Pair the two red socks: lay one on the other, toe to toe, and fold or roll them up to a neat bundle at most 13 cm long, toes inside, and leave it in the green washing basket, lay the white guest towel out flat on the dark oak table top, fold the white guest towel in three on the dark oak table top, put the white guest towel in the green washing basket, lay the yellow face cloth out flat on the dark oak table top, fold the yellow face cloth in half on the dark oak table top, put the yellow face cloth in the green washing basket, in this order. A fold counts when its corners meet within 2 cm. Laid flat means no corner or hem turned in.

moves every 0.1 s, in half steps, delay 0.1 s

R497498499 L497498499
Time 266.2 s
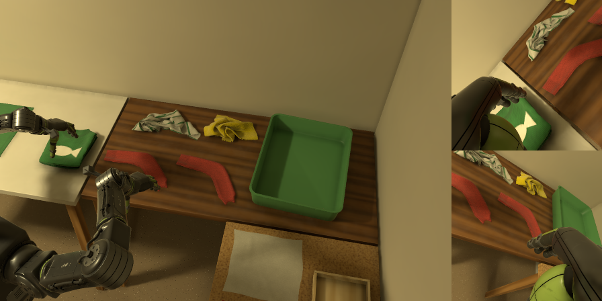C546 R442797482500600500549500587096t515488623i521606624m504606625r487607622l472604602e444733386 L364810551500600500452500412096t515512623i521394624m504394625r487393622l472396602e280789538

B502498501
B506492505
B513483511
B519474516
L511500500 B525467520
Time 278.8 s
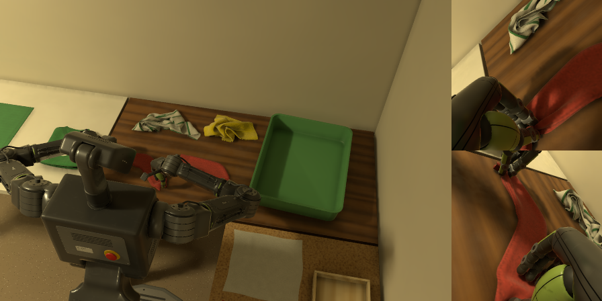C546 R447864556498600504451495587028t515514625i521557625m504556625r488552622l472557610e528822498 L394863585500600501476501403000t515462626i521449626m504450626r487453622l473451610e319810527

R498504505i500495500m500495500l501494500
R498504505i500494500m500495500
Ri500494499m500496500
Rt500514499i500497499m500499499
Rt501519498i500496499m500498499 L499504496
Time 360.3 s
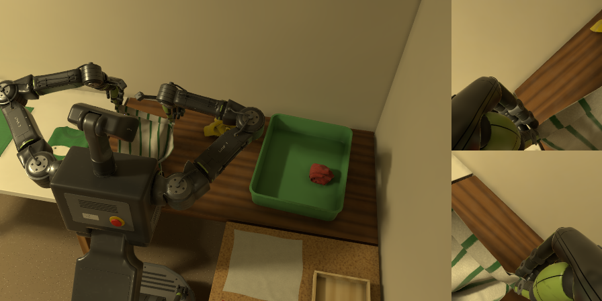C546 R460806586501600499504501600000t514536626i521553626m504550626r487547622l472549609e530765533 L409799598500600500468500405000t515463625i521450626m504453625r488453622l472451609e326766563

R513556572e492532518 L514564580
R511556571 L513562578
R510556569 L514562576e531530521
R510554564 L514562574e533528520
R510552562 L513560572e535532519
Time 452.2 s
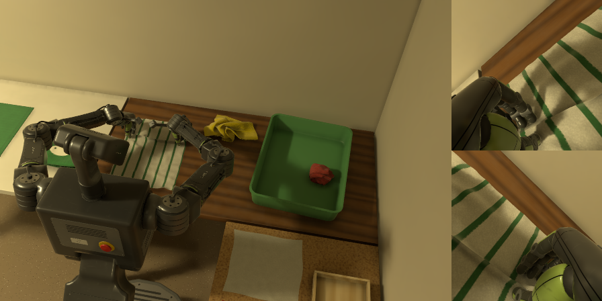C546 R463864612500600500507500600015t514528624i521557626m504560625r487559622l472562609e506804526 L408863621500600500480500402012t515468625i521442626m504440625r487440622l472439609e342803551

R498504490t501505500i500494500m500495500r500494500l500494500 L498506490t500494500i500507499m500505500r500506500l500505500
R498506490t500505500i499494499m500494500r500494500l500494500 L498504490t500494500i500507499m500505500r500506500l500505500
R500506489t500505500i499493498m500494499r500494500l500494500 L498504490m500505500r500506500l501505500
Rt500505500m500494500r500494499l500494500 Lt501493500i500506499m500505500r500506500l501505500
R501504491t501505500m500495500 L497506492t501496499m500506499r500505500l500505500
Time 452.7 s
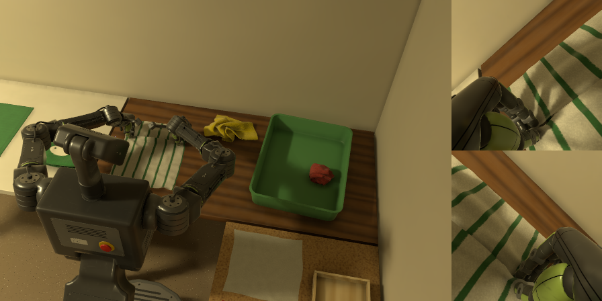C546 R462864610500600501506499600001t515535624i521549625m504552625r487550622l472552610e507804525 L408863620500600500480500402001t514464626i522448626m504446626r487449622l472447609e341803550

R501504491t500506500i500497499m500495500 L497506491i499503499m500506499l500504500
R501506491t500507499 L498506490t501490497i499505498m500503498
R500506489t500506499i500498500 L498506490t501485496i499506498m500502498
Rt501511497i499495498m501495498 Li499506498
Ri499494498 Li499506498
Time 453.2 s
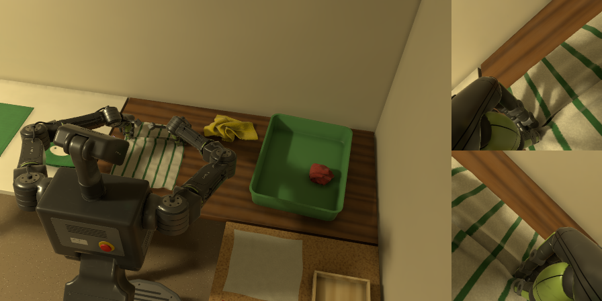C546 R462864609500600501506499600000t515536625i521550626m503549627r487547621l472549610e508804525 L408863619500600500480500402000t514464626i522450625m504448626r487453622l472451609e341803550

hold
R501506496
hold
L499504496
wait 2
R498488490 L498488490
R499470485 L498470482e487480500
R498456484e513474500 L499456479
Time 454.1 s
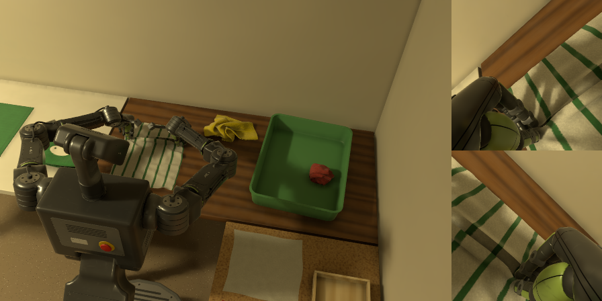C546 R462862608500600500506500600000t515536625i521549625m504548626r487547621l472549610e509803524 L407861617500600500480500402000t514464626i521449626m503447626r487453622l472451609e340803550

R497452480 L498454477
R495452474 L499454473
R495450470 L497452467
R497450461 L497450461
R496450455 L496450455
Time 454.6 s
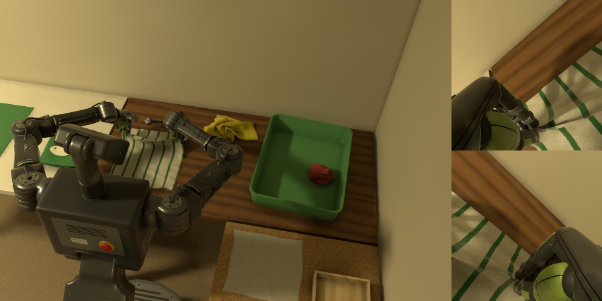C546 R461851603500600500507500600000t515536625i521549625m504548626r487547621l472549610e514797523 L407851611500600500480500402000t514464626i521449626m503447626r487453622l472451609e335797549

R494452449 L494452449
R493456445 L493456445
R493466439e522480486 L494464441e475480490
R494476436e522484484 L492474437e473484489
R493488434e522492484 L491488433e476494487
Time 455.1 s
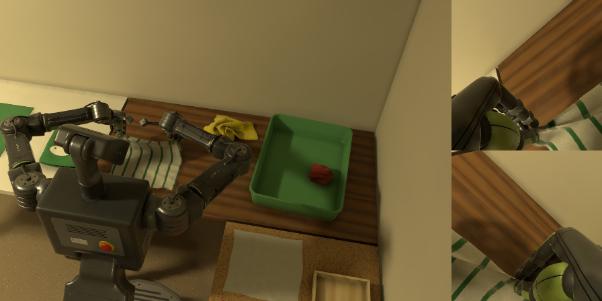C546 R459839588500600501506499600000t515536625i521549625m504548626r487547621l472549610e520792519 L405838596500600501480501402000t514463626i521449626m503447626r487453622l472451609e328792547

R492498431 L492500431e476498487
R492510431 L493510432e483506489
R493518432 L491516435e481512488
R492524437 L492522437e483512489
R493526439 L493528439
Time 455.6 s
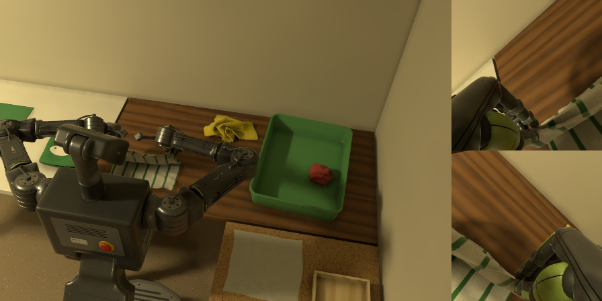C546 R457841570500600500506500600000t515536625i521549625m504548626r487547621l472549610e526792514 L402840578500600500480500402000t514463626i521449626m503447626r487453622l472451609e321792543

R493528445 L493530445
R494532453 L496532453
R495536462 L497536461
R497538467 L497538467
R497536474499500503500 L496538472
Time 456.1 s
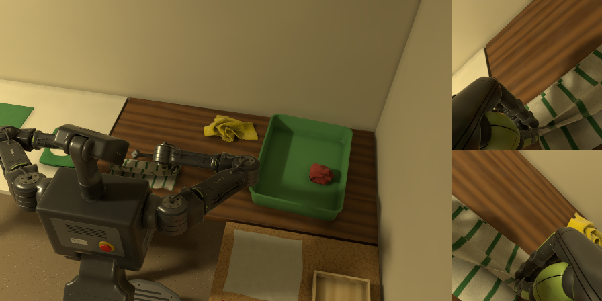C546 R455850557501600500506500600000t515536625i521549625m504548626r487547621l472549610e527798512 L401850565500600500480500402000t514463626i521449626m503447626r487453622l472451609e319797541

R498534477 L496534478
R498532484e501514496 L498530484
R498528488 L498526490
R499524492 L499526492
R500522494 L500524494
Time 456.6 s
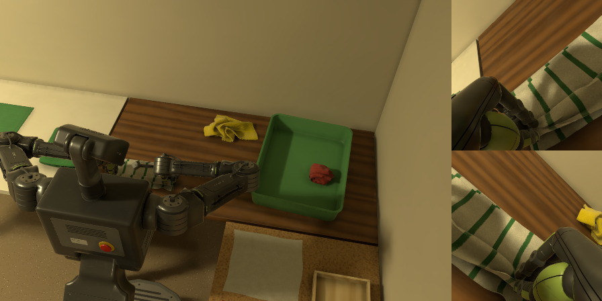C546 R454859553500600500506500600000t515536625i521549625m504548626r487547621l472549610e528803510 L400859561500600500480500402000t514463626i521449626m503447626r487453622l472451609e319803539

R501512496 L501514496
L499504496
R499500498
hold
hold
